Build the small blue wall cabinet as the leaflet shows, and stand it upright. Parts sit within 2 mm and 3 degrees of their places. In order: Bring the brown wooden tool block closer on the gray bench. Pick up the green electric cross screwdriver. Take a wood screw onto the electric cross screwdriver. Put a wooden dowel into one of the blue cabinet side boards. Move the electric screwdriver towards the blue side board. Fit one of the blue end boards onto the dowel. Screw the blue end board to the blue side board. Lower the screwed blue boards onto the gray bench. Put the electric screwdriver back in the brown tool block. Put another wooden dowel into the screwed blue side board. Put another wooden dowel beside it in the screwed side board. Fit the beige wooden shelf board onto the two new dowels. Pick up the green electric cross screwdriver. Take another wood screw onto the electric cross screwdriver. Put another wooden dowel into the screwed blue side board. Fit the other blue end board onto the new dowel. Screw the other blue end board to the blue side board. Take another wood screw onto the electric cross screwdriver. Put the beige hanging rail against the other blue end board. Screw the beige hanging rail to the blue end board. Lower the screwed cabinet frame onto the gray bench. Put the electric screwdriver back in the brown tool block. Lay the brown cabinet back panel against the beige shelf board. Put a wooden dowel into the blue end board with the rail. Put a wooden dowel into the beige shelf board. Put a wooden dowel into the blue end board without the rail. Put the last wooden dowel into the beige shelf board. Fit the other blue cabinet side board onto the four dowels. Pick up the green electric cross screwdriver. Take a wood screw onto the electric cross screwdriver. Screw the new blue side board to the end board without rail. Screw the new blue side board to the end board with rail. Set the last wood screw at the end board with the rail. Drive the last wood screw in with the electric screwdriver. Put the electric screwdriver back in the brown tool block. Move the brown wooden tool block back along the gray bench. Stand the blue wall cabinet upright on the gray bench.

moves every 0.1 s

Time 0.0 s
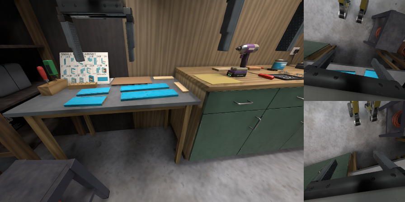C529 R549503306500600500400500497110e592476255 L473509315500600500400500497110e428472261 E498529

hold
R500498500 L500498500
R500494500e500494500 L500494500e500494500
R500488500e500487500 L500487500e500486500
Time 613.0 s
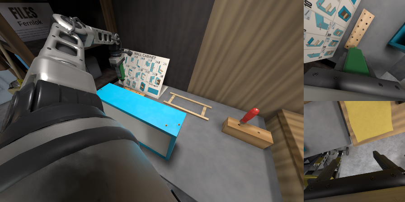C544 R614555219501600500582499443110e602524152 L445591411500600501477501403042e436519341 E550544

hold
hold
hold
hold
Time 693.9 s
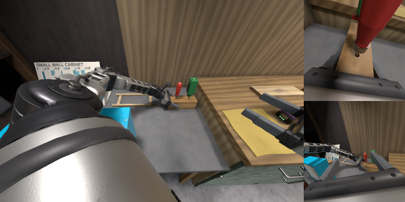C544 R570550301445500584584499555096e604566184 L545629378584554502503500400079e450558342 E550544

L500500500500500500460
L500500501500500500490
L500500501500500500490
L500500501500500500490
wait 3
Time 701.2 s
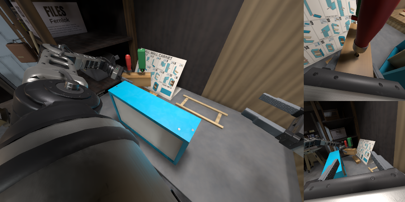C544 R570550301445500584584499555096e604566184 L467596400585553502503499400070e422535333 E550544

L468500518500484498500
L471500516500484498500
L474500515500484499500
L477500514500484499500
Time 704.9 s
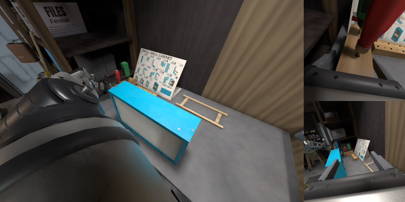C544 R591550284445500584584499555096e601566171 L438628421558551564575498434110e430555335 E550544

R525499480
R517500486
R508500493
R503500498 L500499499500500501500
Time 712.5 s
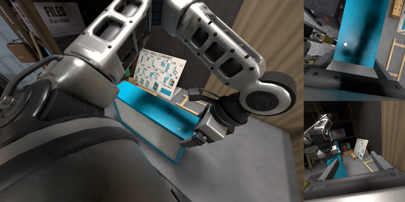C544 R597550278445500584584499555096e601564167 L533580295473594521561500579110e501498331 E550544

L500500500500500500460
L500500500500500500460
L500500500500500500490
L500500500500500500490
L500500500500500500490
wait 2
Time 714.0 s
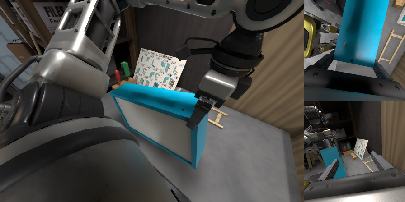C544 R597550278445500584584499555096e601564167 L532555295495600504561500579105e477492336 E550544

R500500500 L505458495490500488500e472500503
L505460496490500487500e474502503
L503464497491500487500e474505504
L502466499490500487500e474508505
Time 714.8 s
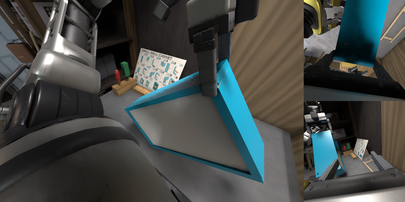C544 R597550279445500584584499555096e601564167 L534528294532592475562500579105e454499340 E550544

L486485510491499488500e465525503
L478488517491500489500e457532501
L470492523492500490500e453535495
L466495526493499490500
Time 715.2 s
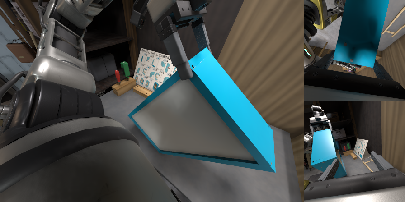C544 R597550278445500584584499555096e601564167 L525524301546581464562500579105e437512340 E550544

L465497526493499490500
L466500526493499490500
L466502526492499491500
L466504526492499491500
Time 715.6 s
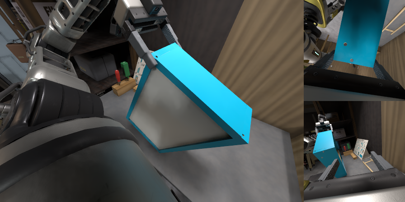C544 R597550278445500584584499555096e601564167 L510524313557570456561500579105e420528333 E550544

L466508525492500491500
L466510525493500491500
L467512524493500491500e480529475
L469513523493500492500e486526479
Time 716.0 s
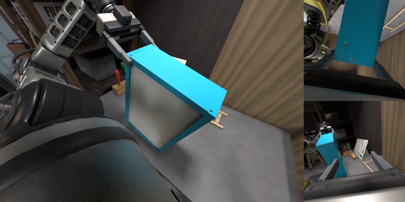C544 R597550279445500584584499555096e601564167 L495528324566556450561499579105e410541322 E550544

L474513519494500493500
L479513515495500494500
L484512512496500495500
L486511510496500496500
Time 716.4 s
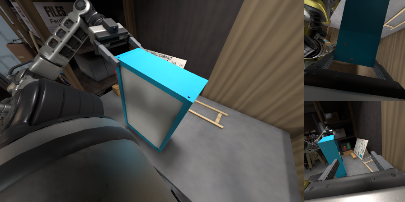C544 R597550279445500584584499555096e601564167 L484533333571545446561500580105e407547316 E550544

L487512509496500496500
L487512509497501496500
L487511510497501496500
L487511509498501497500
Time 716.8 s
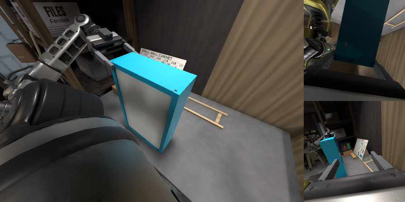C544 R597550279445500584584499555096e601564167 L477538338574536443561500580105e405550313 E550544

L491510506499500498500
L495508503500500499500
L500506500
hold
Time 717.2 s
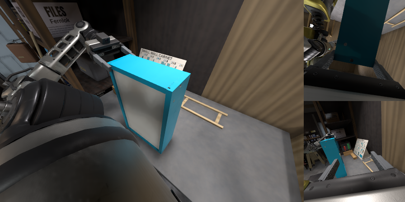C544 R597550279445500584584499555096e601564167 L475539340575533443560500580105e405551312 E550544

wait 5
L500499500500500500500
hold
hold
hold
L501500500500500500510
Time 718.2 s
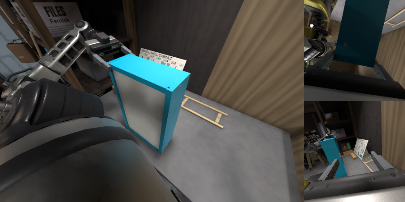C544 R597550279445500584584499555096e601564167 L474539340575533443560500580105e405551311 E550544

hold
hold
hold
L500499499500500501500
L501494498501501502500
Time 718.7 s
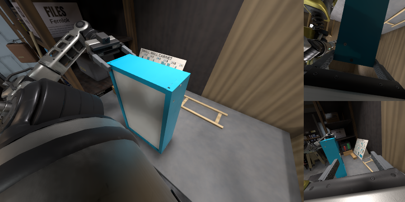C544 R597550279445500584584499555096e601564167 L475539340575533443560500580110e405551312 E550544

L502486498
L502474499
L500465500
L499461500
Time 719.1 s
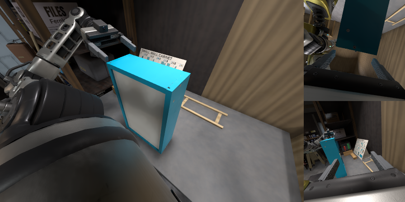C544 R597550279445500584584499555096e601564167 L475529340575534443561500579110e406547315 E550544

L500461500
L500461501
L500465500
L500473500
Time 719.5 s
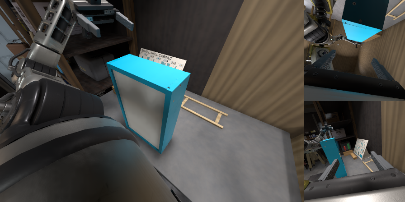C544 R597550279445500584584499555096e601564167 L475513340574534443561500579110e409541322 E550544

L500483500
L500492500
hold
hold
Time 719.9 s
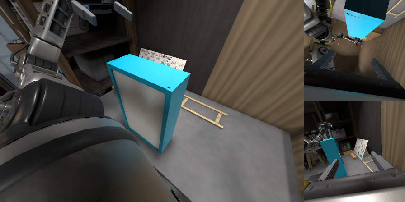C544 R597550279445500584584499555096e601564167 L475508340574534443561500579110e411539324 E550544

hold
hold
hold
hold
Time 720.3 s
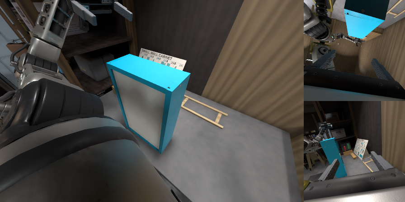C544 R597550279445500584584499555096e601564167 L475508340574534443561500579110e411539324 E550544

hold
hold
hold
hold
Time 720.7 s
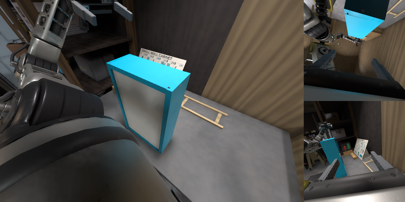C544 R597550279445500584584499555096e601564167 L475508340574534443561500579110e411539324 E550544

done
